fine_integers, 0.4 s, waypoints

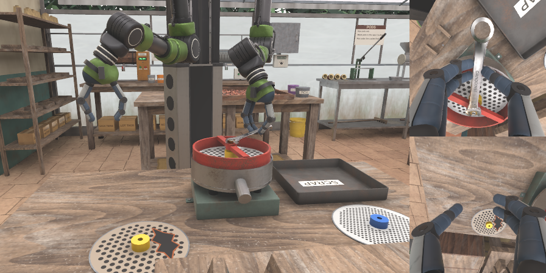R 195 -513 1032, 0 0 -100, 27 96 0, 50, tips 0 -34 146, 12 33 147, -12 33 147. L 380 -104 971, -3 -1 -100, 98 17 -3, 11, tips 0 14 145, 12 -14 145, -12 -14 146. Base. Camera 1016 -774 1189, -78 57 -26, 59 81 0
19541,-51295,103238,4266,31110,-61,4965,0,-3387,14567,1152,3308,14688,-1152,3269,14687,38027,-10409,97143,-20087,-23930,470,1088,0,1385,14459,1152,-1400,14540,-1151,-1426,14570,0,0,0

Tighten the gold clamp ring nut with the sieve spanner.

19552,-51298,103234,4265,31104,-74,4972,0,-3381,14586,1152,3318,14682,-1151,3279,14681,41633,-10298,97275,-23277,-20949,379,0,0,-851,13373,1152,167,13906,-1152,839,13425,-2,5,1
